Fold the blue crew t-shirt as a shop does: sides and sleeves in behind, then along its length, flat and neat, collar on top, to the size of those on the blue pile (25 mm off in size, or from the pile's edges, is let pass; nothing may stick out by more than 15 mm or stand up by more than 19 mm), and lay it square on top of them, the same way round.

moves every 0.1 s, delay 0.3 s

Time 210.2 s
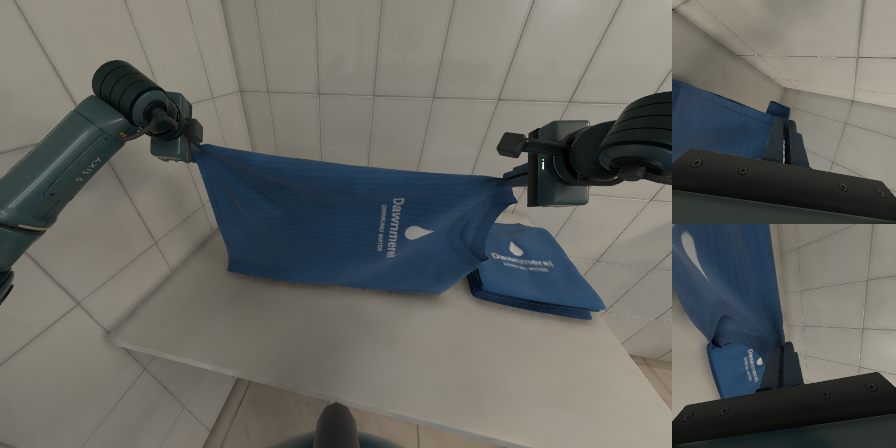C536 R579550353510559580502420559003e629532261 L419544384479558579502419559005e391553292 E500536

Le504507502
Le509513505
Le513519506
Le515518507
Le516519506
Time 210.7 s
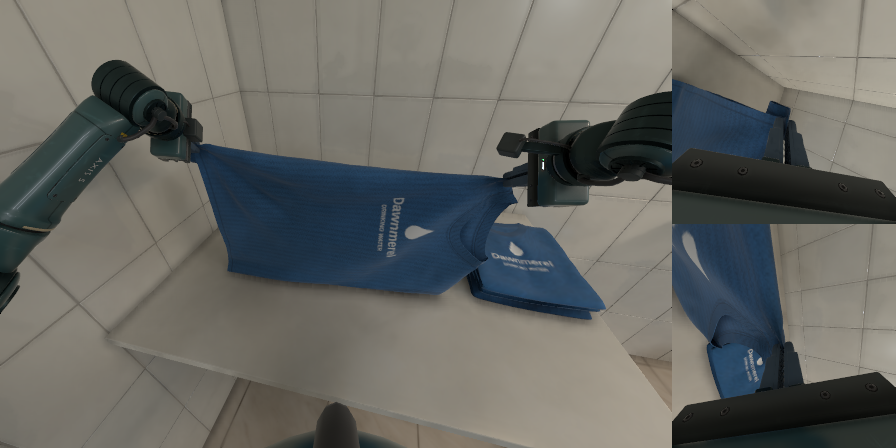C536 R579550353510559580502420559003e629532261 L419543384480558579502420559005e393556293 E500536

L499500500e514515505
Le508508503
hold
hold
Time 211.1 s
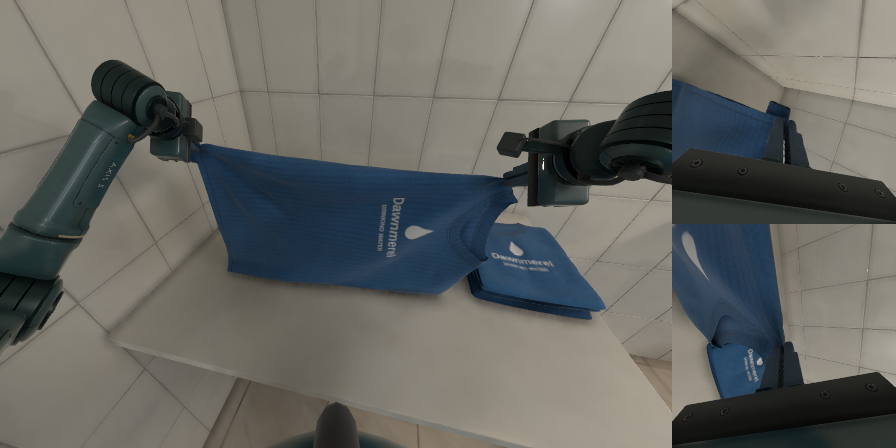C536 R579549353510559580502420559003e629532261 L419543384480558579502419559005e399564296 E500536

hold
L500500500
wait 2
R500502496501501500500 L500499498
R500503492 L501497496501500501500e494496497
R500505490 L501497494e491493496
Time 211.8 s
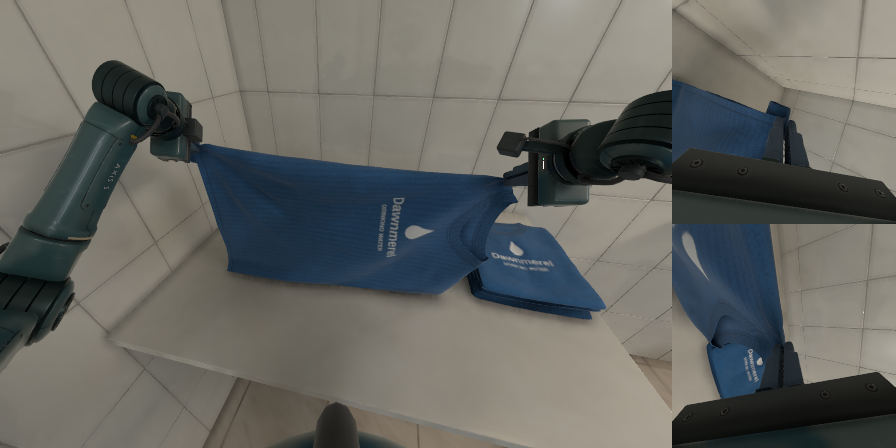C536 R579549353510559580502420559003e629532261 L419543384479558579502419559005e400564296 E500536

R500506489499500500500 L500498492500500500500e492494496
R500507489 L500499491499500500500e492494496
R499508488499500500500 L499499491e492494496
R499509486499500500500 L500499489499500500500e493496496
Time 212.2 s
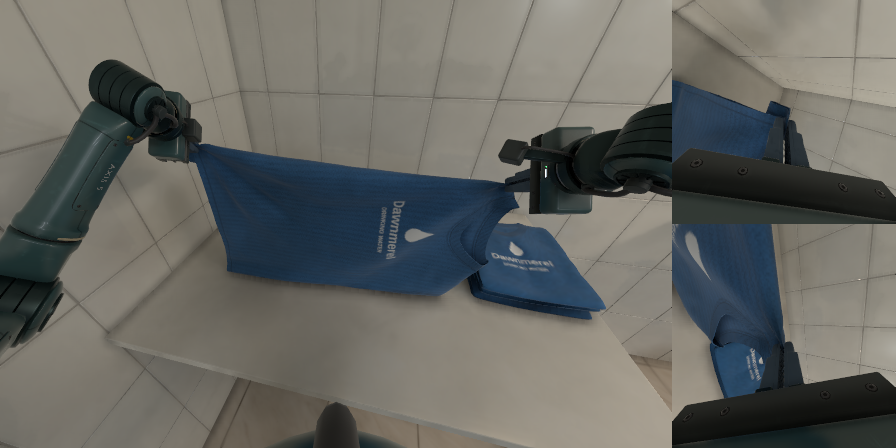C536 R579552349511559580503419559003e630533258 L420543382479557579503419559005e397563295 E500536

R499509486499500500500 L500499488498500500500e492495495
R499509486498500500500 L500500487e491494494
R499509486498500500500 L499501487498499500500e490495493
R500510486498500500500 L499503485e489493492
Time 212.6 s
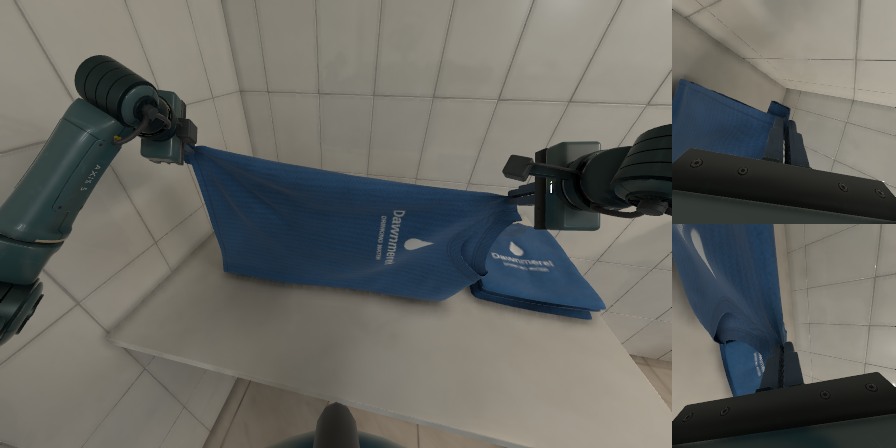C536 R579555343511560579503420560003e631535255 L420542377479559578503421561005e393560293 E500536

R500511487498500500500 L499504484498500500500e486493489
R500510487498501500500 L499506483498500500500e487492489
R500510487498500500500 L498509483497500500500e488496489
R500509488497500500500 L498510482497500500500
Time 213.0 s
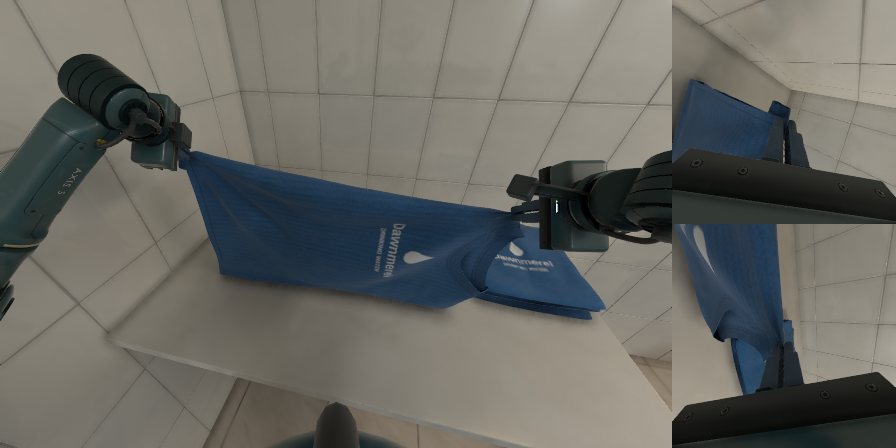C536 R578560337510563577503422563003e632537251 L420544371479561576503422563005e388558289 E500536

R500508490497500500500 L498511481497500500500
R501507491497500500500 L498513481
R501507491497500500500 L498515481498500500500
R501506492497500501500 L498516480497500500500
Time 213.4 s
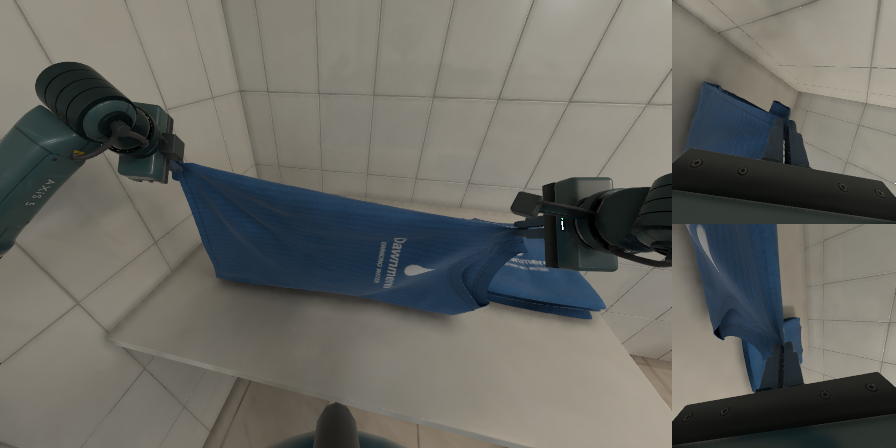C536 R578563332511565575503425566003e633538248 L419548363479564574503425566005e383557284 E500536

R501506493 L497517480496499500500
R501505494498500500500 L497518480497499500500
R502505495497501500500 L498518480497500500500
R501504496497501500500 L498517481497500500500
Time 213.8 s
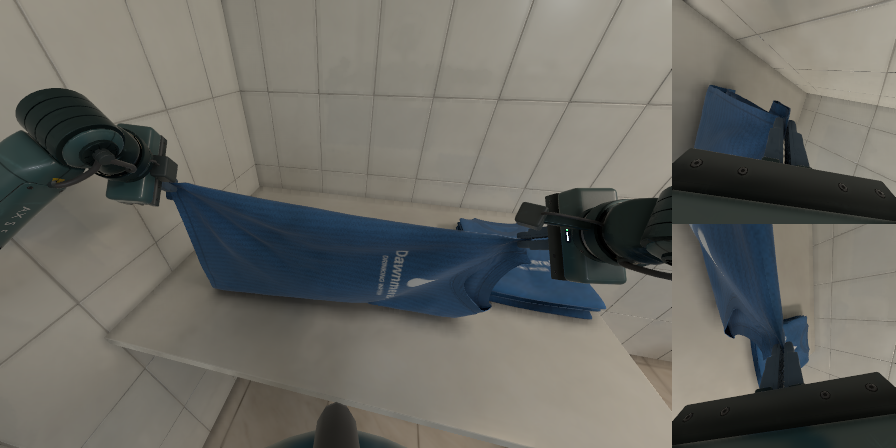C536 R578566328510568572503427568003e633539245 L418555354478567571503428569005e379559277 E500536

R501503496497500500500 L497517481497500500500
R501503497 L498517482
R501503497498500500500 L498516483498500500500
R501503498498500500500 L498515483497500500500
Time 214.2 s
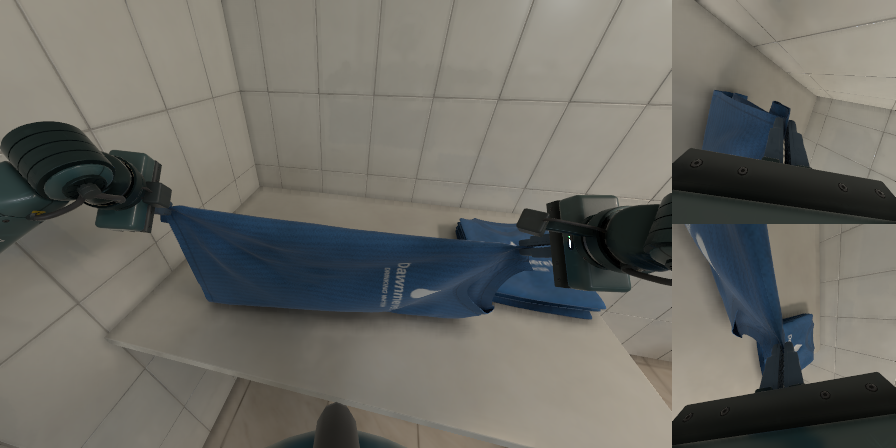C536 R579568326510572569503430572003e633539245 L417563345478569569503430572005e375560269 E500536

R501502499498500500500 L499515484
R500501499498500500500 L499514486498499500500
R500501499 L499512488
R500501499499500500500 L499510490498500500500
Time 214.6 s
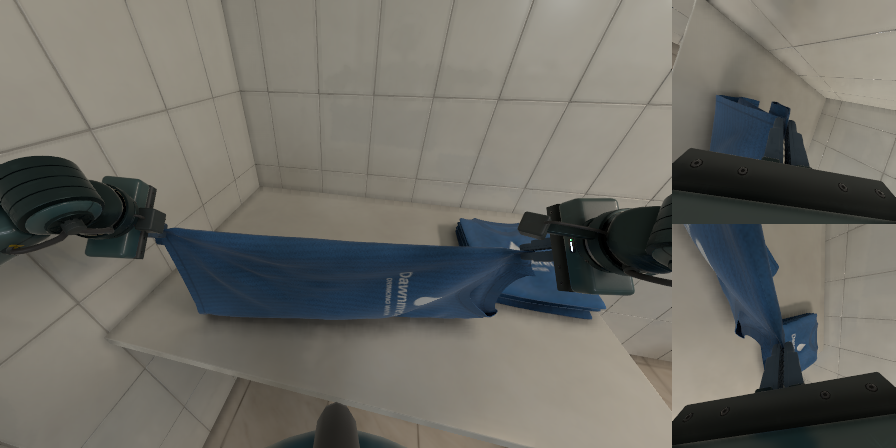C536 R579570325510573567503432573003e633540244 L417570338479571567504432573005e371559262 E500536

L500508491
R500500500499501500500 L500505494
hold
hold
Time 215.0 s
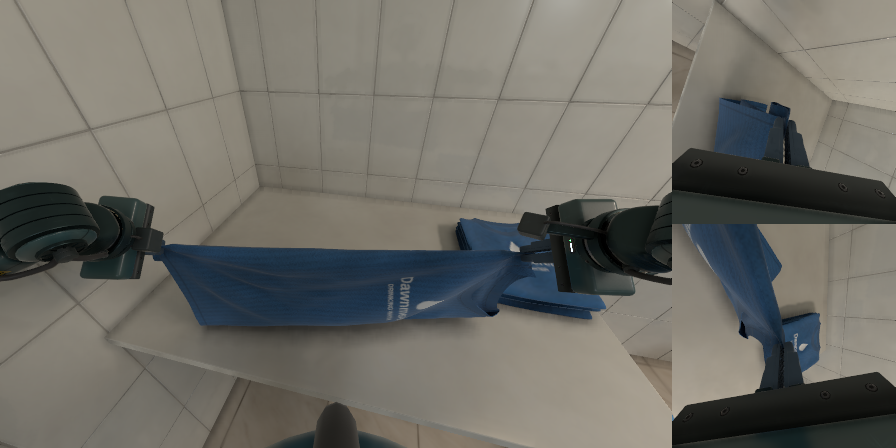C536 R579570325510574566503433575003e633539245 L417574334478573565503434575005e369558258 E500536

hold
hold
hold
hold
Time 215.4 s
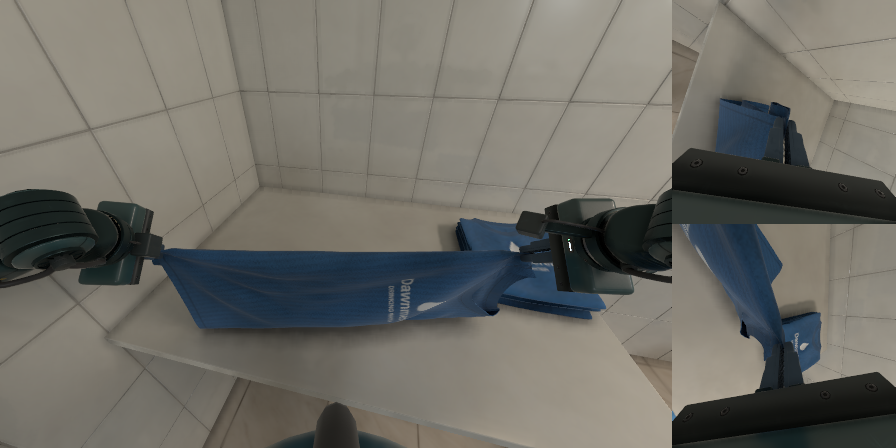C536 R579570325510575565504434575003e633539245 L416575333478573565503434575005e369558257 E500536

hold
hold
hold
hold
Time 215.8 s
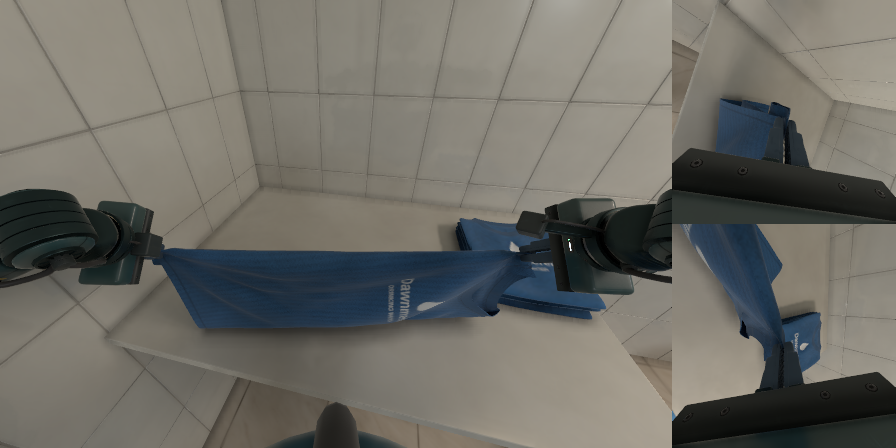C536 R579570325510575566504434575003e633539245 L416575333478573565503434575005e369558257 E500536

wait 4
R501500503500499500500 L499501503499500500500
R501501507499499500500 L499503505
R501503511 L500504507
R500504513 L500505509
R500504514 L500505510
R501504514 L501506511
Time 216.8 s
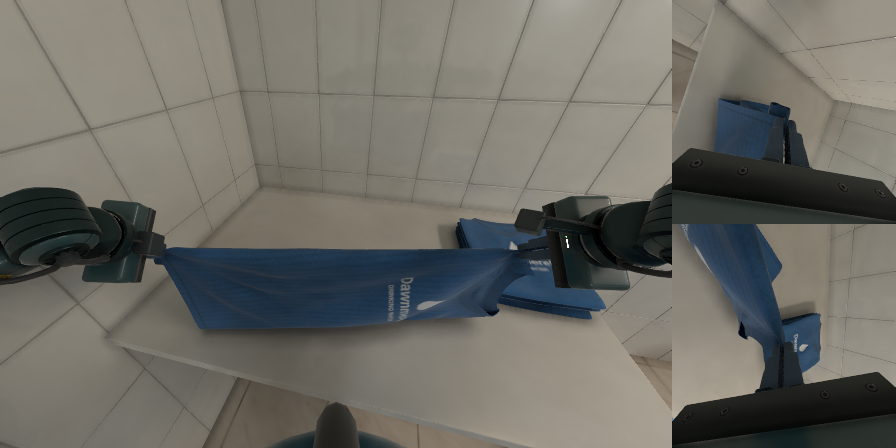C536 R579571328510575565503435576003e633539247 L416576335478573565503434575005e370559258 E500536

R501506515 L501508512
R501507516 L501509513499500500500
R500509516499500500500 L500510514498500499500
R501510516498500500500 L500510516498501499500
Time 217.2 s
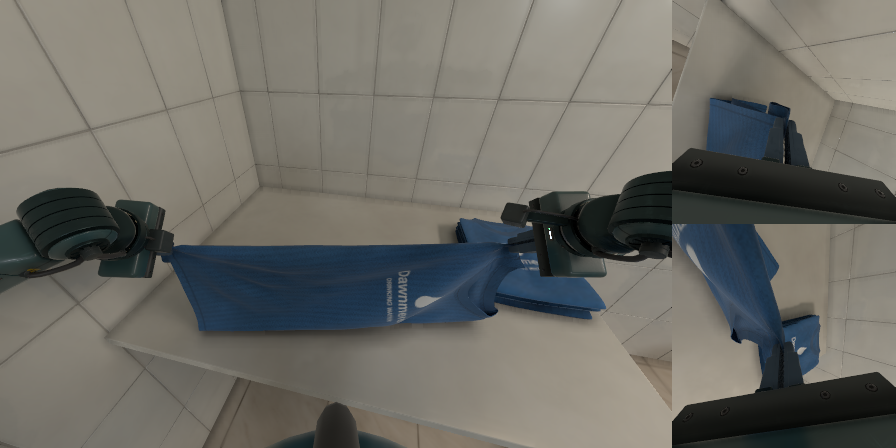C536 R580573334510575565503435576003e632538252 L417579340478573565503434575005e371562261 E500536

R501511516498500500500e496494512 L501511516498501500500
R501511516498500500500e496496513 L501512516498500500500
R500511517498500501500e495499514 L500512516498500499500
R500513517497500501500 L500513515498500499500
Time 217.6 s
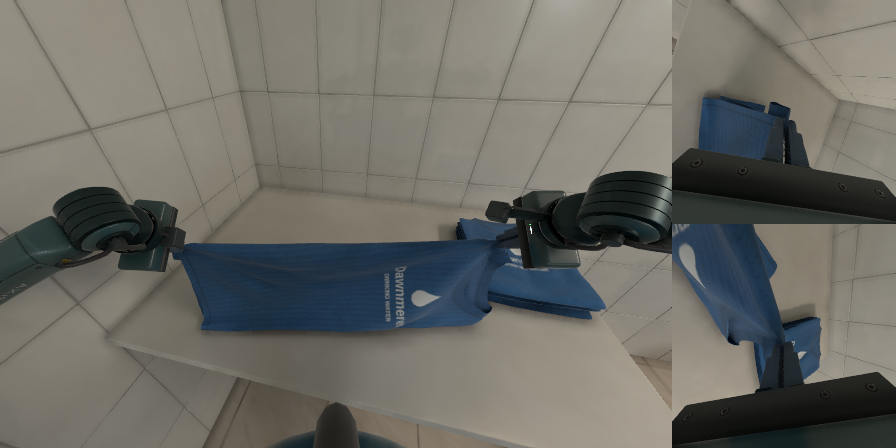C536 R580577342510577563503436577003e630537257 L417583347480575563504437577005e374565265 E500536

R501512517498500500500 L501513515497500500500
R501513516498500500500 L501513515497500500500
R501514515497500500500 L501513515497501500500
R501514515497500500500 L501513514497501500500
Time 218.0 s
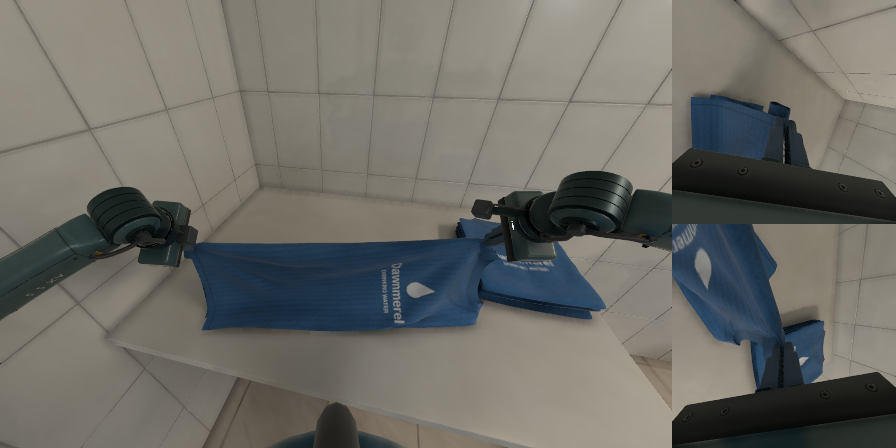C536 R580583349509579560503439579003e628537264 L417589354481578560503439579005e377568270 E500536

R500513515497500500500 L500513514497500500500
R500513514497500500500 L500513513497500500500
R501513513497500500500 L501513512497500500500
R501513513497500500500 L501513511497500500500
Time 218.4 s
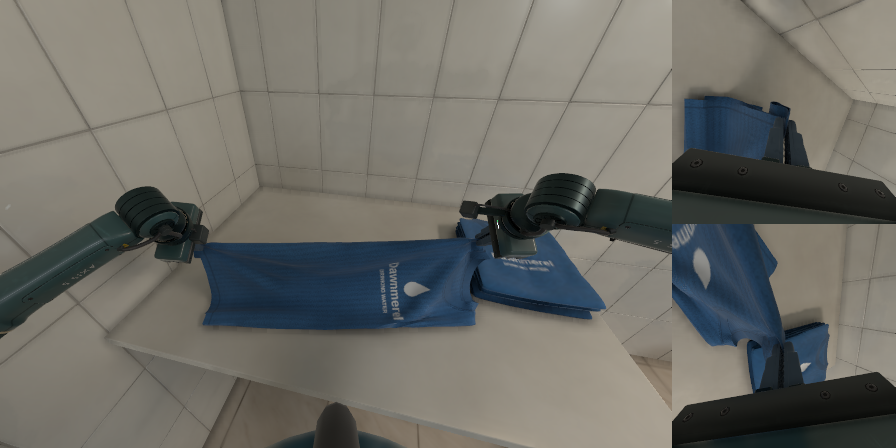C536 R580589356509582557503443582003e625537270 L418595360481580556504443582005e381571274 E500536

R500512512497500500500 L501512510497500500500
R500511510 L500510510498500500500
R500509508498500500500 L500509508498500500500
R501509508497500500500 L500509507498500500500
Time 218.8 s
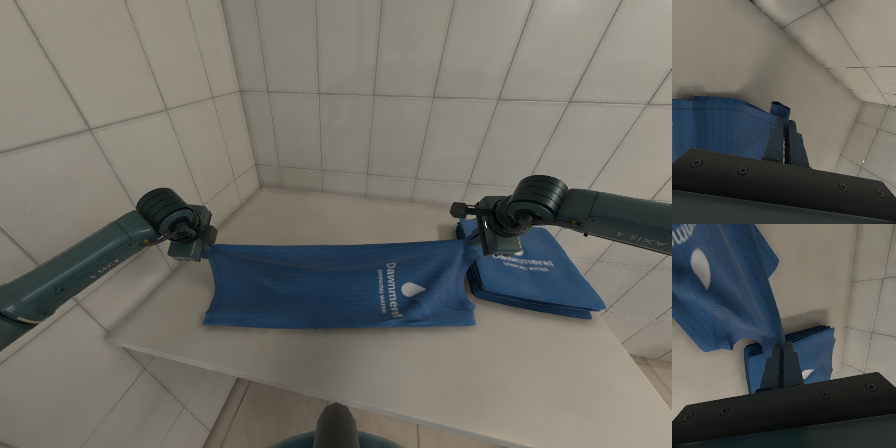C536 R581594362509584553503447584003e622538275 L418600365481583553504447585004e385572278 E500536

R501507507 L501508506498500500500
R500506505499500500500 L500506505498500500500
R500503503499500500500
R500501501 L500501500
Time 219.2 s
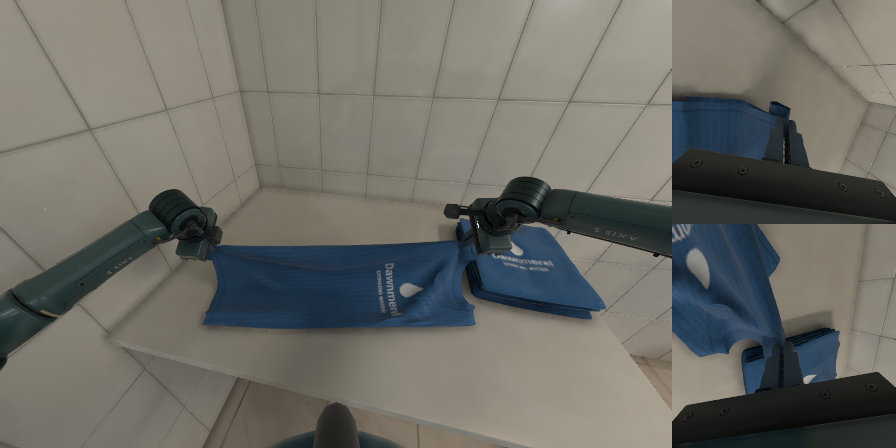C536 R581598365509586550503449586003e620539279 L418604369481584550504449586004e387573280 E500536

hold
hold
hold
hold
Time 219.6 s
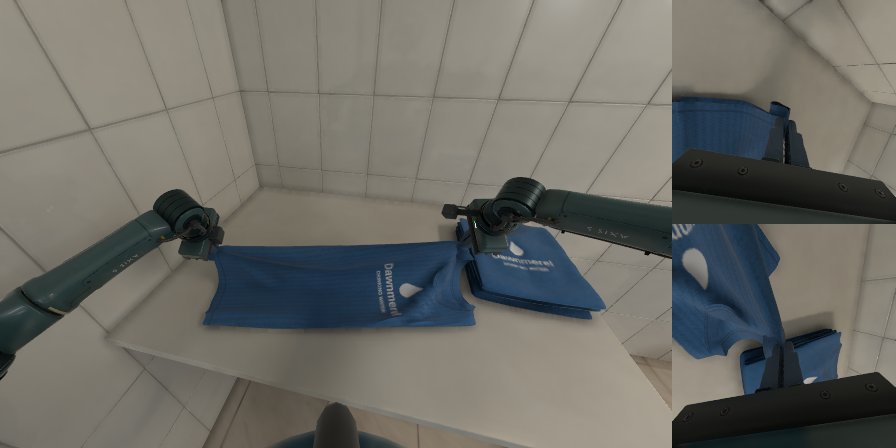C536 R581599366509586550503450586003e620539280 L418605369482585550504450587004e388574281 E500536

L500500500499500500500
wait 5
R501496498 L500495498501500500500
R501491495501501500500 L499490496
R501488492 L499487494502500501500
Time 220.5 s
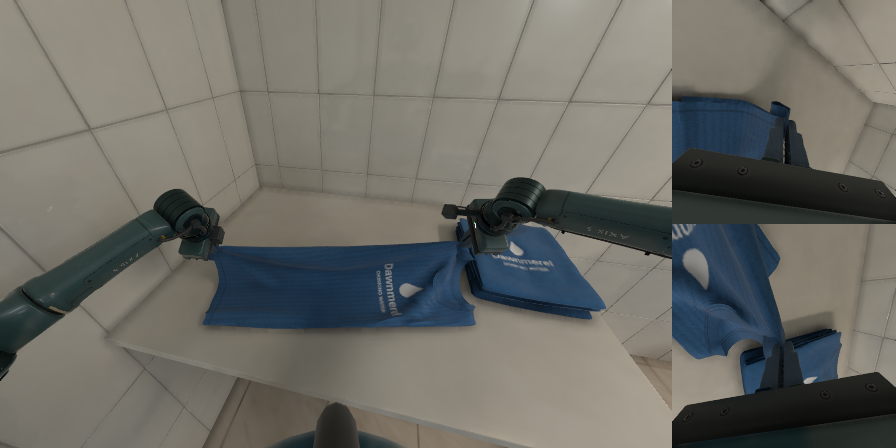C536 R581599366509586550503450586003e620539280 L418605369482585549504451587004e388574281 E500536

R500486491502500500500 L499485492502500501500
R500484490503500500500 L499484490502499500500
R500483488503500500500 L499482489503499500500
R500482485503500500500e506493488 L499481488503500500500
